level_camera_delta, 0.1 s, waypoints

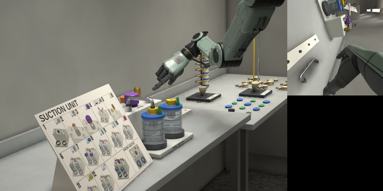R 70 432 2156, -54 76 36, -56 0 -83, 82, tips 20 -13 147, 20 123 149, 8 53 90, -13 49 80. Base. Camera 568, -1 22 98, 100 4 0

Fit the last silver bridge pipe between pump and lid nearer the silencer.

R504510506500497499501t500499500i500502500m500500500r500500500 B500500500
